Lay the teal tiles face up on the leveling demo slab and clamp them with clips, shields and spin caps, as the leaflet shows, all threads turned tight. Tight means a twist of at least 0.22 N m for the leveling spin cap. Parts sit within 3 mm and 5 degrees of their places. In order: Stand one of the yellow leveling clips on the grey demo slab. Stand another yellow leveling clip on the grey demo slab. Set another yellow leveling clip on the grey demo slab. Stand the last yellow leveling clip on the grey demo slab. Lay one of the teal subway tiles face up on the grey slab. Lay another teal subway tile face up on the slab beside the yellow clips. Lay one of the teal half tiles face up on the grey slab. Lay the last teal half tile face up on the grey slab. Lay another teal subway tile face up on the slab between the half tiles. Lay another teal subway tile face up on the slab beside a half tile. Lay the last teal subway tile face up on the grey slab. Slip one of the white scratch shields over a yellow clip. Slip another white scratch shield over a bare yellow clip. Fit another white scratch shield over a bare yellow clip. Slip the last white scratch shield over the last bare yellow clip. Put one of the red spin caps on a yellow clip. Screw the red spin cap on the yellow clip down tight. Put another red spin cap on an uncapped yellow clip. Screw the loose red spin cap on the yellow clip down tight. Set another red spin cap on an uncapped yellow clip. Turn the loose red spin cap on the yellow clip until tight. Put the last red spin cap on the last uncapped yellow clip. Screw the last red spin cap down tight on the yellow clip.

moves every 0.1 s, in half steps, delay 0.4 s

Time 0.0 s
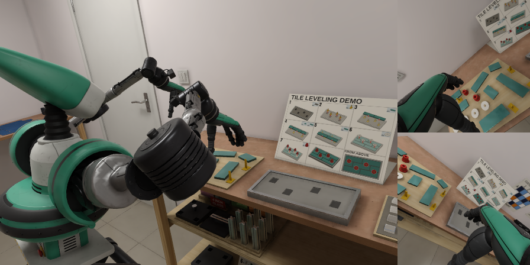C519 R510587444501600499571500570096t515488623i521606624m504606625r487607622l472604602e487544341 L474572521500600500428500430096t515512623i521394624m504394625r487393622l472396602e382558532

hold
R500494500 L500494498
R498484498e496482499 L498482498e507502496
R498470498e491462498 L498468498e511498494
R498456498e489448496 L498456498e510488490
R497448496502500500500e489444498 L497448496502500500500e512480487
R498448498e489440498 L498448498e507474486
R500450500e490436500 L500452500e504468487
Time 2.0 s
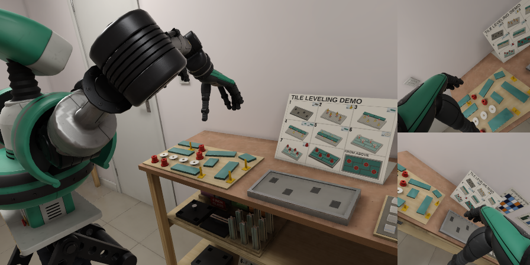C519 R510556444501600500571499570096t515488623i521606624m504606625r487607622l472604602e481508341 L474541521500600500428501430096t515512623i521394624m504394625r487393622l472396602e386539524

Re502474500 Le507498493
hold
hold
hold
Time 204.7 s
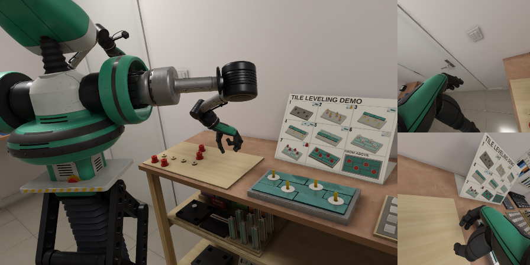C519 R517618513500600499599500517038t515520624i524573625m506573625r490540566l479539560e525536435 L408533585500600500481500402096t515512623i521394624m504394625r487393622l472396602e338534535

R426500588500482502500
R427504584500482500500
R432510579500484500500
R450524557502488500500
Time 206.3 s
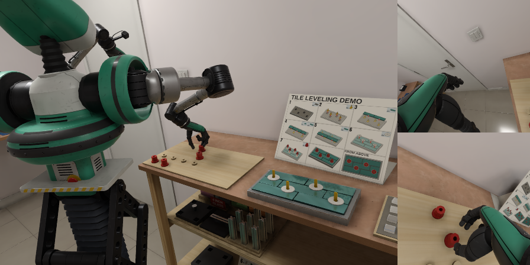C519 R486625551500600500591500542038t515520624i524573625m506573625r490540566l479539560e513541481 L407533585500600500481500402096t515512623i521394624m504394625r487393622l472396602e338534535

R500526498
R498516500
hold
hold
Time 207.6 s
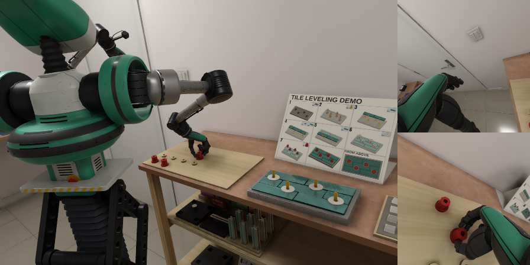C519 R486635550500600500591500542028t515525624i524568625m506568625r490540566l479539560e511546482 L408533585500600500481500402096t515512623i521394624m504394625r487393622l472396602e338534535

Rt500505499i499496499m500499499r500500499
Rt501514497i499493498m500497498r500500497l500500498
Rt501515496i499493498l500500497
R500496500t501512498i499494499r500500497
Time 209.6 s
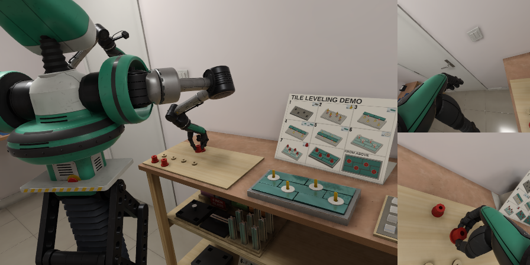C519 R487624550500600500591500542019t515528624i525564626m506561625r490541557l478541551e514541480 L408533585500600500481500402096t515512623i521394624m504394625r487393622l472396602e338534535

R580496413500528498500
R578498413500528500500
R578498413500530500500
R578500413500530498500
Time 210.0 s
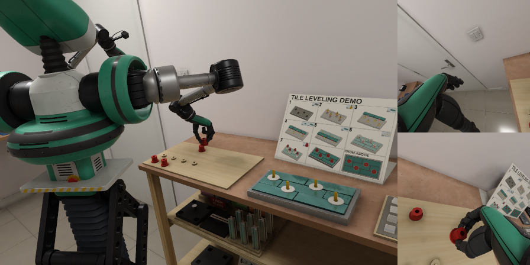C519 R496615539499600501595500530019t515529624i524564626m506561625r490543556l478542551e521536467 L407533585501600500481500402096t515512623i521394624m504394625r487393622l472396602e338534535

R578500413500528498500
R578500413500528498500
R579500415502528498500
R579502415502528498500
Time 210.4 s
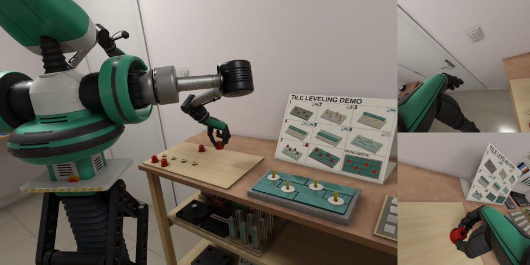C519 R512614521500600502599500510019t515529624i524564626m506561625r490543556l478542551e525536447 L408533585501600500481500402096t515512623i521394624m504394625r487393622l472396602e338534535

R578502413500528500500
R578502413500528500500e477496427
R579504415500530498500e477500435
R575508418500528498500e479504445
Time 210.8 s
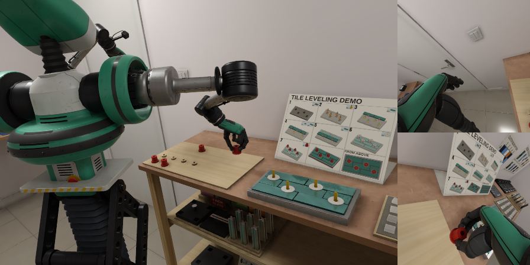C519 R528614503501600502599499490019t515529624i524564626m506561625r490543556l478542551e524535428 L408533585501600500481500402096t515512623i521394624m504394625r487393622l472396602e338534535

R570510423500526498500
R548522445500518498500
R523534471500510498500
R507524493
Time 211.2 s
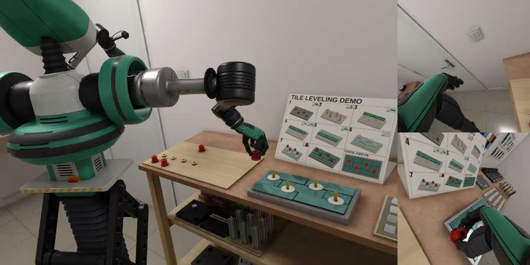C519 R544615485502600502595499470019t515529624i524564626m506561625r490543556l478542551e519534413 L407533585500600500481500402096t515512623i521394624m504394625r487393622l472396602e338534535

hold
hold
hold
R498500500498498500500
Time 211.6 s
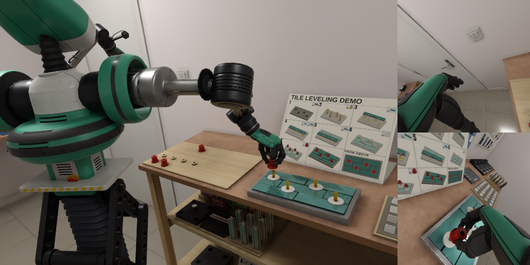C519 R554619473503600502591498458019t515529624i524564626m506561625r490543556l478542551e517533408 L408533585500600500481500402096t515512623i521394624m504394625r487393622l472396602e338533535

R498502502498496500500
R498504502498496498500
R500506500
R500506500i498486495
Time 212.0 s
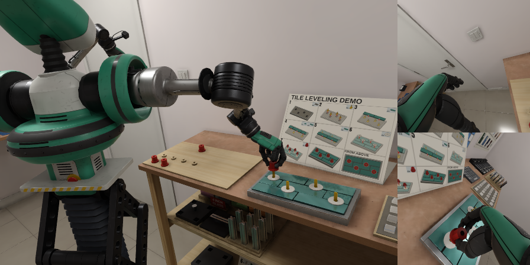C519 R555620473504600502590498457019t515529624i524564626m506561625r490543556l478542551e517533408 L407533585500600500481500402096t515512623i521394624m504394625r487393622l472396602e338533535

R500508498
R500514498
R500516500
R500516500
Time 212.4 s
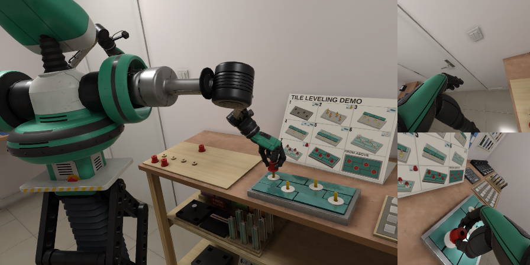C519 R554621473504600501591496460019t515529624i524564626m506561625r490543556l478542551e518533409 L408533585500600500481500402096t515512623i521394624m504394625r487393622l472396602e338533535

R498512500
R500508500
R500506500
hold
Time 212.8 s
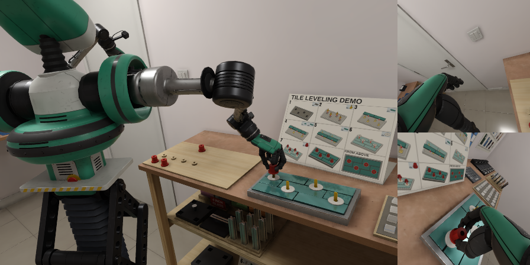C519 R555624473504600501591496460019t515529624i524564626m506561625r490543556l478542551e518533411 L408533585500600500481500402096t515512623i521394624m504394625r487393622l472396602e338533535

hold
hold
R498502500500548502500
R498502502500596500500
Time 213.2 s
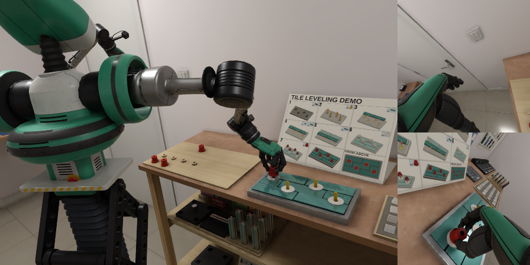C519 R555626473504600501591496460019t515529624i524564626m506561625r490543556l478542551e519533412 L408533585500600500481500402096t515512623i521394624m504394625r487393622l472396602e338533535

R497502507500620500500
R497502507498622500500
R499502506498624502500t505520494
R501502506500624502500
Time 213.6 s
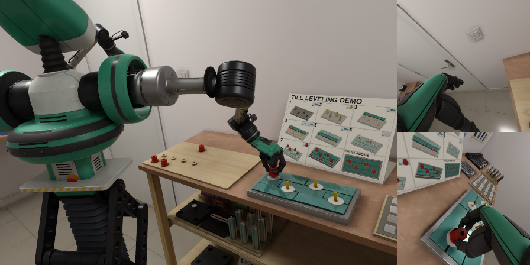C519 R554626473504600501581497442019t515529624i524564626m506561625r490543556l478542551e520534414 L407533585501600500481500402096t515512623i521394624m504394625r487393622l472396602e338533535

R501502504500624500500
R503502504500622500500
R505502503500622502500
R505502503500624502500
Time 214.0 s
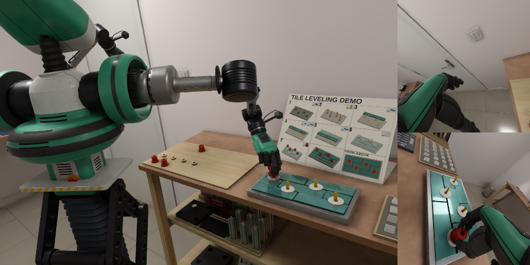C519 R554626474503600497509497401019t514529624i524564625m506561625r490543556l478542551e524535433 L407533585500600500481500402096t515512623i521394624m504394625r487393622l472396602e338533535

R504502501500624500500
R506502499500624500500
R506502499502624500500
R505502497502624500500
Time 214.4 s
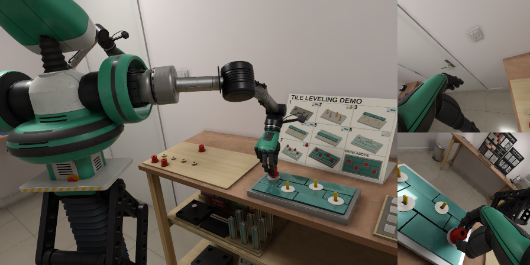C519 R554626474501600495431497427019t515529624i524564625m506561625r490543556l478542551e525537442 L407533585501600500481500402096t515512623i521394624m504394625r487393622l472396602e338533535

R505502495502624500500e491484412
R505502495502624500500t506521494i497486495m500493497e483484393 Le504502501
R503504493502624500500
R501504494502624502500e460480382
